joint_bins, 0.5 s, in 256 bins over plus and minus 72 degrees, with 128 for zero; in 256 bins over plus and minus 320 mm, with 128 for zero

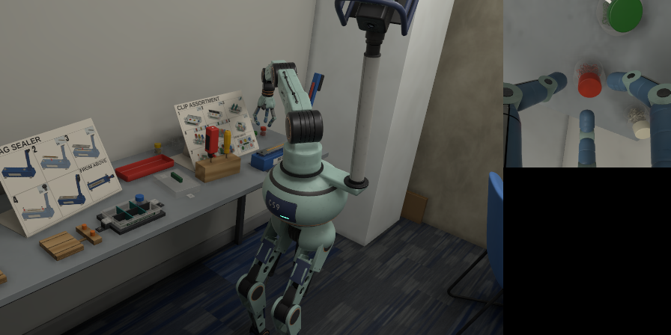R joints 129 74 42 6 66 -43, -474 -549 82, -3 -3 -100, 2 -100 3, 47, tips 0 -32 146, 27 16 147, -27 16 146. Torso joints 283. Base. Camera 1342 917 920, -69 -58 -43, -67 74 8

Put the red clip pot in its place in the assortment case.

128 133 121 128 131 129 85 128 128 128 128 128 128 128 128 128 128 128 128 128
